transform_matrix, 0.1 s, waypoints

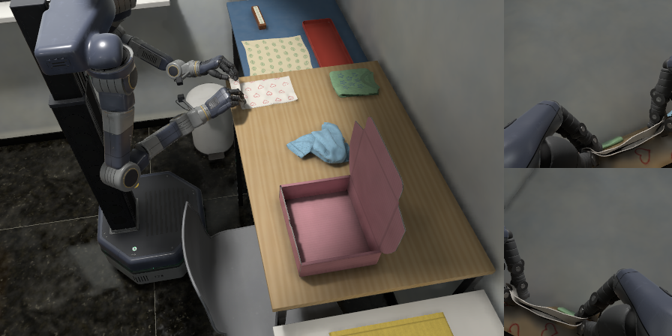R 444 -11 911, 79 42 -45, 50 -1 87, 0, tips 14 40 125, 24 48 125, 7 51 127, -10 43 56, -22 42 51. L 445 97 910, 78 -42 -46, -50 0 -87, 0, tips 15 -41 125, 25 -50 126, 6 -49 126, -10 -43 56, -22 -41 51. Base. Camera 296 -1223 1996, 10 62 -78, 98 -17 -1
right matrix: -0.362 0.498 0.788 0.444 0.907 -0.007 0.422 -0.011 0.215 0.867 -0.450 0.911; gripper: 0.000; thumb: 0.014 0.040 0.125; index: 0.024 0.048 0.125; middle: 0.007 0.051 0.127; ring: -0.010 0.043 0.056; little: -0.022 0.042 0.051
left matrix: -0.367 -0.501 0.784 0.445 -0.906 0.003 -0.423 0.097 0.209 -0.866 -0.455 0.910; gripper: 0.000; thumb: 0.015 -0.041 0.125; index: 0.025 -0.050 0.126; middle: 0.006 -0.049 0.126; ring: -0.010 -0.043 0.056; little: -0.022 -0.041 0.051
base: 0.000 0.000 0.000

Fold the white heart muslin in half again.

right matrix: -0.329 0.588 0.739 0.465 0.910 -0.012 0.415 -0.013 0.253 0.809 -0.531 0.928; thumb: 0.021 0.084 0.098; index: 0.017 0.027 0.114; middle: 0.003 0.028 0.111; little: -0.021 0.041 0.052
left matrix: -0.343 -0.591 0.731 0.466 -0.906 0.004 -0.422 0.099 0.247 -0.807 -0.537 0.929; thumb: 0.021 -0.084 0.098; index: 0.017 -0.029 0.115; middle: 0.003 -0.029 0.111; little: -0.021 -0.041 0.051
